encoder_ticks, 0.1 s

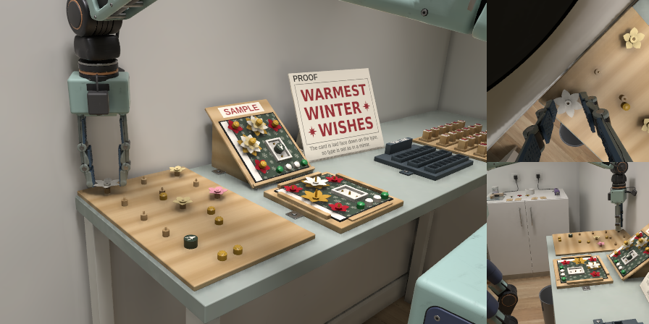R joints -7 72 -10 40 8 65 35, 735 34 47, 5 -4 -100, -56 -83 0, 44. Torso joints 372. Base. Camera 1 422 363, 66 -67 -34, -70 -71 4
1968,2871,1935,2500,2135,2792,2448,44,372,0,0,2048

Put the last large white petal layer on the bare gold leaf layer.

1973,2803,1935,2596,2133,2765,2429,38,372,0,0,2048
